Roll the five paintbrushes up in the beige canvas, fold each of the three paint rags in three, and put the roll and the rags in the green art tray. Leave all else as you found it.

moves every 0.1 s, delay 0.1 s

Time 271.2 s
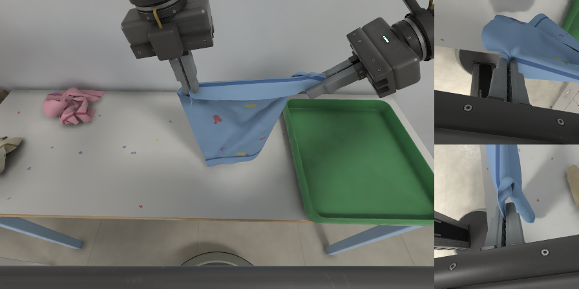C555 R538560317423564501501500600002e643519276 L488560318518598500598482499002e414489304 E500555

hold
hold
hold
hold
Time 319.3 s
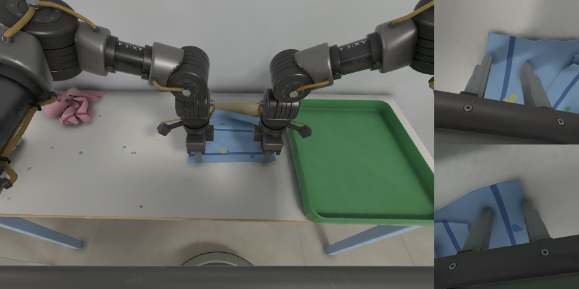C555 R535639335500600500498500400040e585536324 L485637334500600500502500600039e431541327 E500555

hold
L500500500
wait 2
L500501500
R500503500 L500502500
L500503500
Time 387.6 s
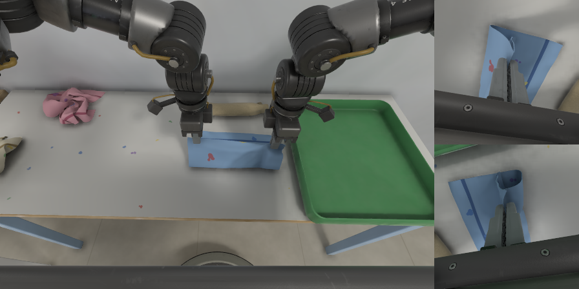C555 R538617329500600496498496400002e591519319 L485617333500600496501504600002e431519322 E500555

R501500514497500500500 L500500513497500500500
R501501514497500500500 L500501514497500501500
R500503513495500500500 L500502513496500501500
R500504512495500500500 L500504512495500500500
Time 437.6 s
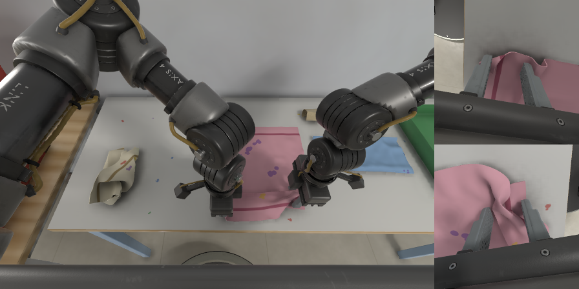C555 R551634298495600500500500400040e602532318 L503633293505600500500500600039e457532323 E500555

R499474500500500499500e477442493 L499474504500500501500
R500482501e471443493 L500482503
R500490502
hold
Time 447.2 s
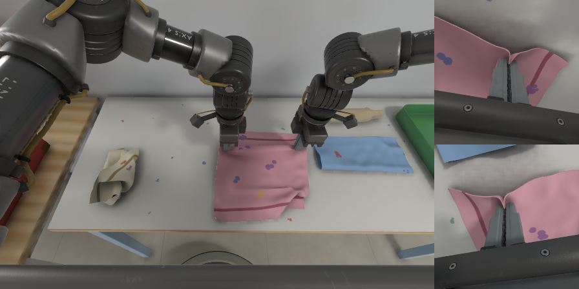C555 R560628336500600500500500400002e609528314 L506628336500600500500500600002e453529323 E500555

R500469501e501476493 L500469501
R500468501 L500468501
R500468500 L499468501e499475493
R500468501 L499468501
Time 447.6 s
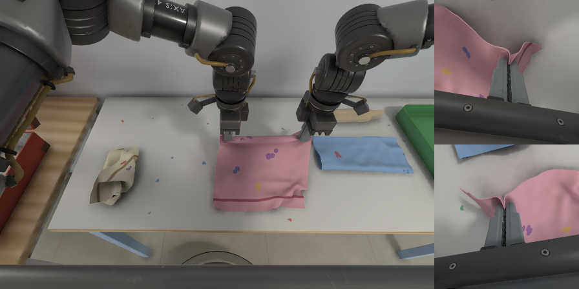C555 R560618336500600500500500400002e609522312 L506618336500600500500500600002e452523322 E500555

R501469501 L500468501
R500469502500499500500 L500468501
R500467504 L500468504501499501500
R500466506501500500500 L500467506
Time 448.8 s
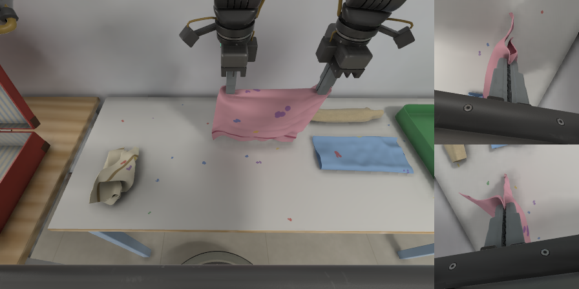C555 R560580344500600504500504400002e605496301 L506580345500600504500496600002e452499311 E500555

R500488509 L500488508
L500495504
hold
hold
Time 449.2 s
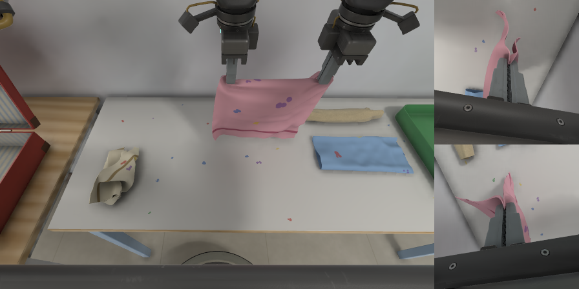C555 R560577346500600505500505400002e604495301 L506577347500600504500496600002e454497310 E500555

hold
hold
hold
hold
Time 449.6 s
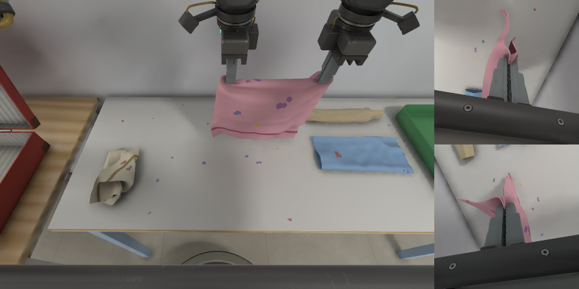C555 R560577346500600505500505400002e604495300 L506577347500600505500495600002e454497310 E500555

hold
hold
hold
hold
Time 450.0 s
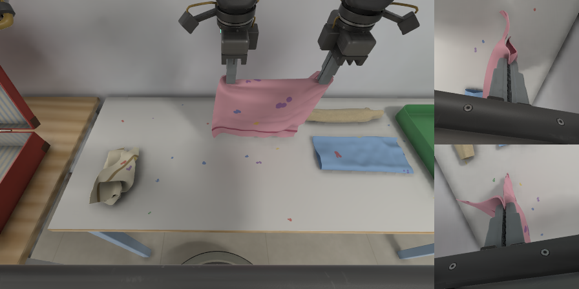C555 R560577346500600505500505400002e604495300 L506577347500600504500496600002e454497310 E500555

hold
hold
hold
hold
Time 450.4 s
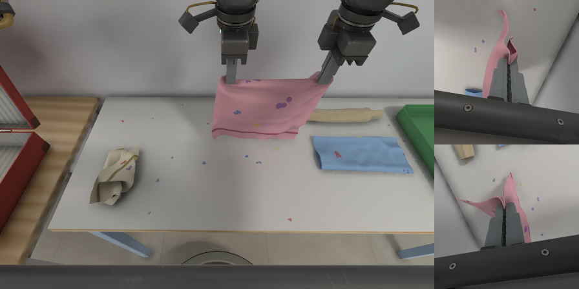C555 R560577346500600505500505400002e604495300 L506577347500600504500496600002e454497310 E500555

hold
hold
hold
hold
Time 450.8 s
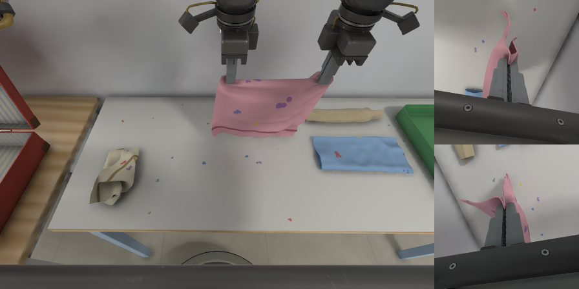C555 R560577346500600505500505400002e604495300 L506577347500600504500496600002e454497310 E500555

hold
hold
hold
hold
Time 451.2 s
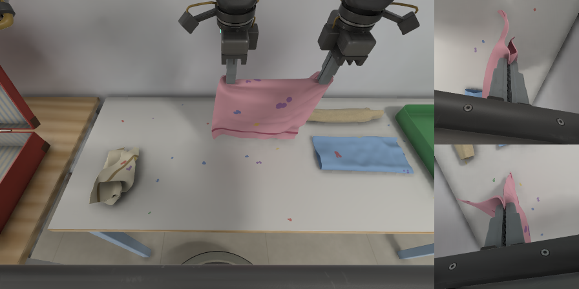C555 R560577346500600505500505400002e604495300 L506577347500600505500495600002e454497310 E500555

hold
hold
hold
hold
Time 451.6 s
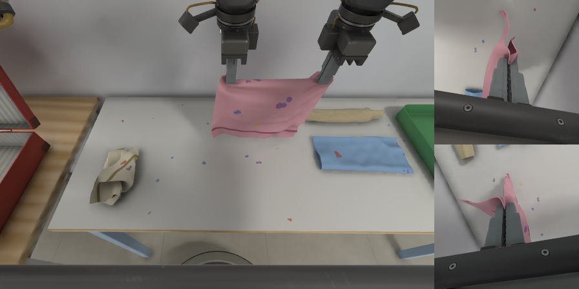C555 R560577346500600505500505400002e604495300 L506577347500600505500495600002e454497310 E500555

hold
hold
hold
hold
hold
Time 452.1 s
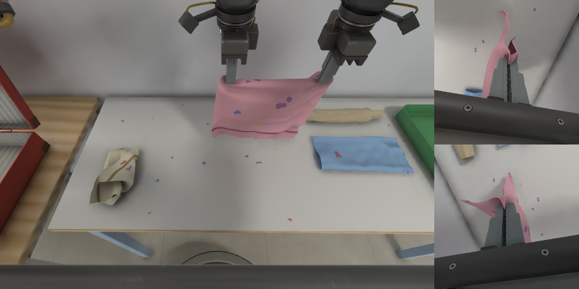C555 R560577346500600505500505400002e604495300 L506577347500600505500495600002e454497310 E500555

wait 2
R501499500 L498499500
R502498500 L497499500
R503498500 L496498500
R504498499 L497498499
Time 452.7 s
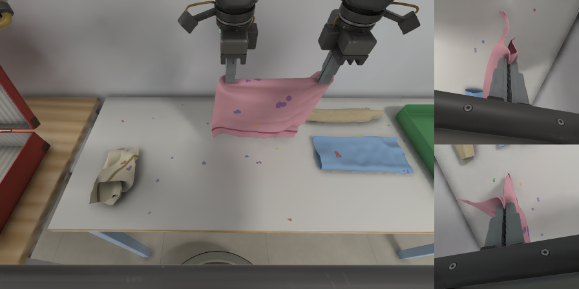C555 R560577346500600505500505400002e604495300 L506577347500600505500495600002e453497310 E500555

hold
L498499500
hold
hold
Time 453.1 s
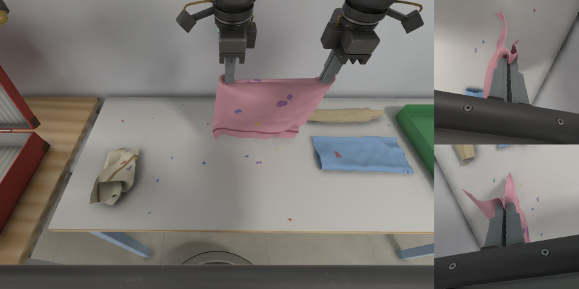C555 R561576346499600505500505400002e605494300 L505576347501600505500495600002e452497310 E500555

hold
hold
hold
hold
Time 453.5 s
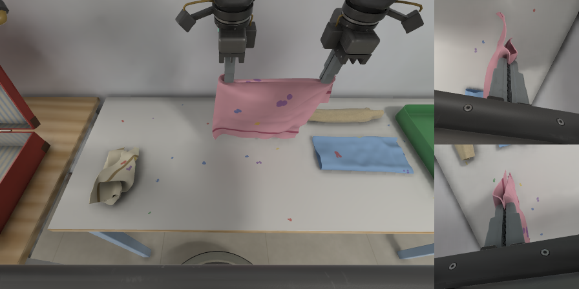C555 R561576346499600505500505400002e605494300 L505576347501600504500496600002e452497310 E500555

hold
hold
hold
hold
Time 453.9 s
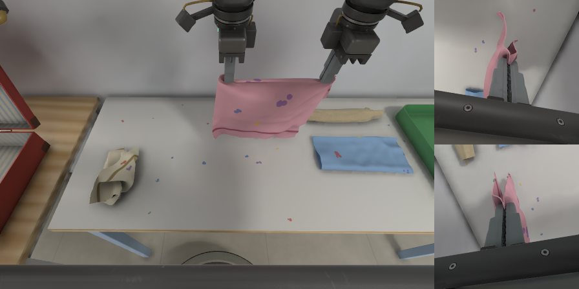C555 R561576346499600505500505400002e605494300 L505576347501600504500496600002e452497310 E500555

hold
hold
hold
hold
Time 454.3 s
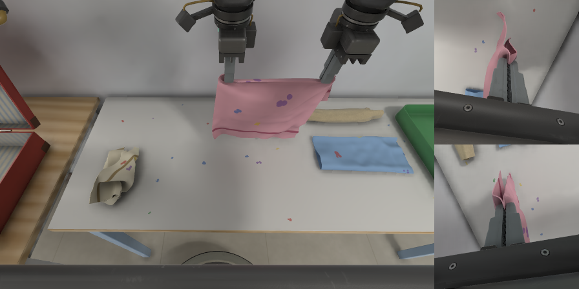C555 R561576346499600505500505400002e605494300 L505576347501600504500496600002e452497310 E500555

hold
hold
hold
hold
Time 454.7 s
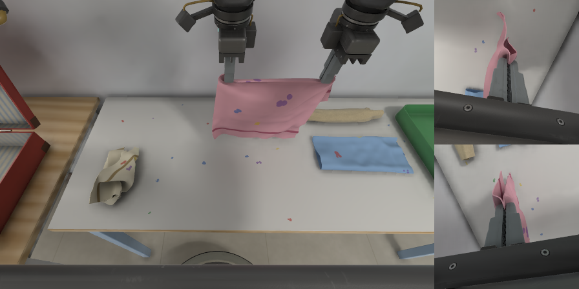C555 R561576346499600505500505400002e605494300 L505576347501600504500496600002e452497310 E500555

hold
hold
hold
hold
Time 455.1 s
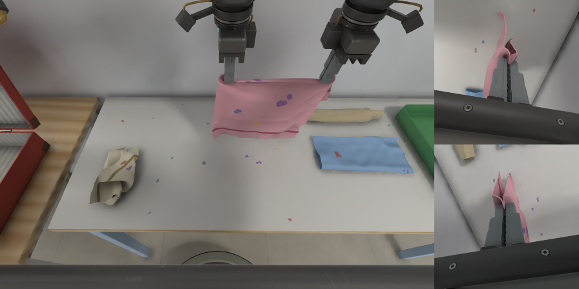C555 R561576346499600505500505400002e605494300 L505576347501600504500496600002e452497310 E500555

hold
hold
R501503508 L500503507
R500507513 L500507513
R500511510 L500511510
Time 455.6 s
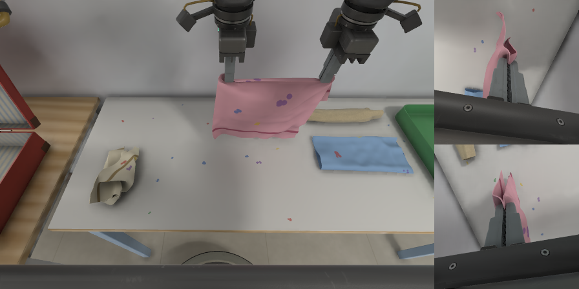C555 R561577348499600505500505400002e604495301 L506577348501600504500496600002e453497310 E500555

R500513501 L500513501
R500513490 L500512490
R500511484500500499500 L499511484500500501500
R500511482499500499500 L499511482499500501500
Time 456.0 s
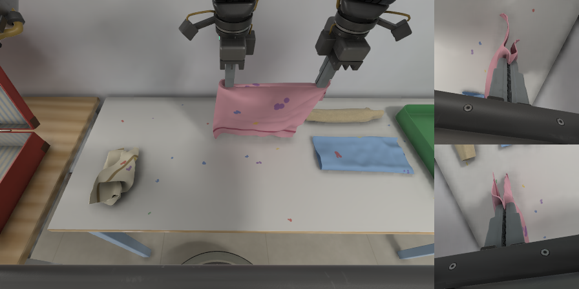C555 R561582347500600505500505400002e605498302 L506582347500600505500495600002e453500312 E500555

R500512482498500500500 L499512482
R501512483498500500500 L499511483498500500500e494502502
R501511482497500500500 L499510483497500500500e495502502
R500510482 L499510483497500500500e496503503
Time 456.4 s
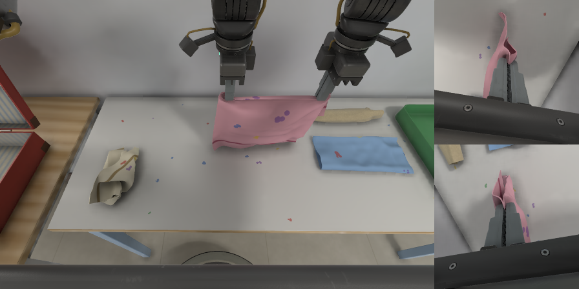C555 R561586340500600502500502400002e608500302 L506586340500600502500498600002e450501313 E500555

R500511482497500500500 L499510482497500500500
R500512482 L499512482
R501513481497500500500e504504499 L499513481498500500500
R501513480 L499514480498500501500
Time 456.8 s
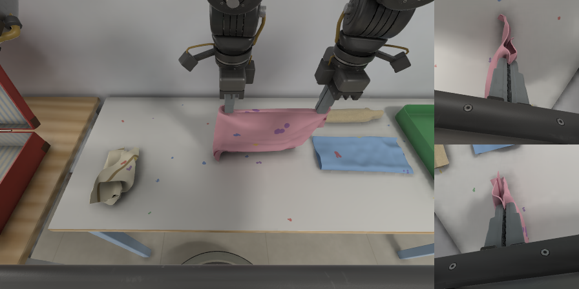C555 R561591333500600499500499400002e610502302 L506591333500600499500501600002e449504315 E500555

R500513480498500500500 L499513479497500501500
R500514480498500499500 L500513480
R501514480497500499500 L500513481498500500500
R501514480 L499514481498500500500
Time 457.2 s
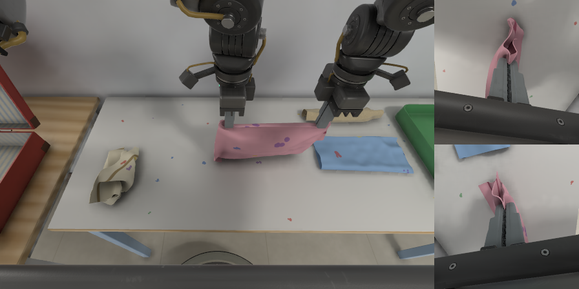C555 R561596326500600497500497400002e612504302 L506596326500600497500503600002e448507317 E500555

R500513480498500500500 L499513481497500500500
R500514481498500500500 L499513481
R500514482497500500500 L499514482498500500500
R500515484 L499515483498500500500
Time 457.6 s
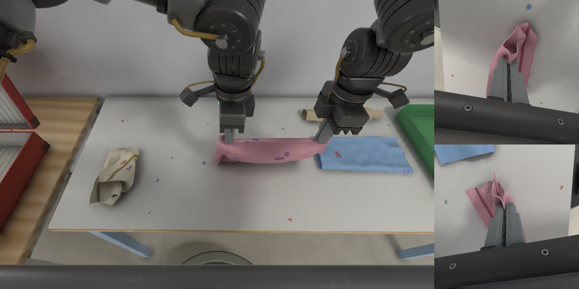C555 R561601319500600494500494400002e613507303 L506601319500600494500506600002e447511318 E500555

R500515484498500500500 L499515484497500501500
R500515484498500500500 L499514484497500501500e503508503
R501514483497500500500 L499514484e503508503
R501514483 L499514484498500500500e502509503
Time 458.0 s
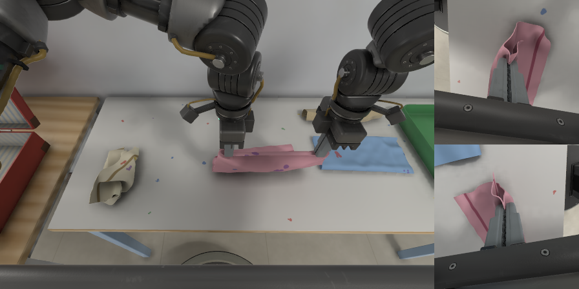C555 R561607312500600491500491400002e614511304 L506607313500600491500509600002e448515320 E500555

R500514484498500500500 L499514483498500500500
R500514484498500499500e498507505 L499514484498500500500
R500514484497500499500e497507506 L499513484498500500500
R501509489e498505504 L500509490498500500500
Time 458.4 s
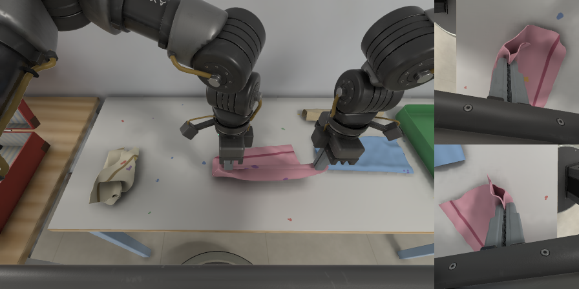C555 R561612307500599489500489401002e614513305 L506612307500599489500511599002e449518321 E500555

Re500501501
hold
hold
hold
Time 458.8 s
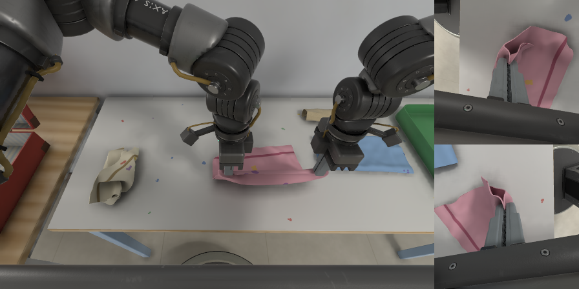C555 R561613305500599488500488401002e614514306 L506613306500599487500513599002e449520321 E500555

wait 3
R496502505500496500500 L496501498500497501500
R493504510501493500500 L493503497501493501500
R490505514501491500500 L492505497501491500500
R491504513502492500500 L492505498501492500500
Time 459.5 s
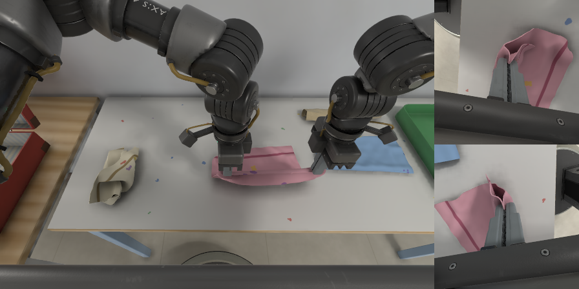C555 R559614308501599488506488401002e611515309 L504614305500599488494512599002e447521322 E500555

R494505511501494500500 L494506500501495500500
R497507508 L497506504
R499505509 L499505508499499500500
R499502512499500500500 L499501512
